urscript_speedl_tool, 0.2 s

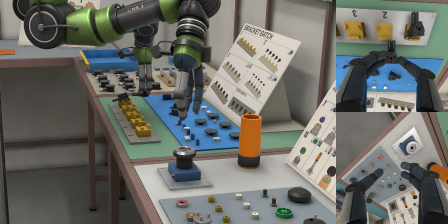R 45 318 1118, 0 100 0, 32 0 95, 38, tips 0 -28 145, 12 27 147, -12 27 147. L -71 430 1744, 1 100 0, -19 0 98, 23, tips 0 20 145, 12 -18 146, -12 -22 147. Base. Camera 1311, 0 28 96, 100 -2 0

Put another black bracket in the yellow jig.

speedl(in_tool([0.000, 0.000, 0.000, 0.00, 0.00, 0.00]), a=5) # right
rq_move(177) # right
set_thumb([0.000, 0.000, 0.000]) # right
set_index([0.000, 0.000, 0.000]) # right
set_middle([0.000, 0.000, 0.000]) # right
speedl(in_tool([0.116, -0.052, 0.007, -0.01, -0.02, -0.15]), a=5) # left
rq_move(238) # left
set_thumb([0.000, 0.000, 0.000]) # left
set_index([0.000, 0.000, 0.000]) # left
set_middle([0.000, 0.005, -0.005]) # left
set_base([0.000, 0.000, 0.00])
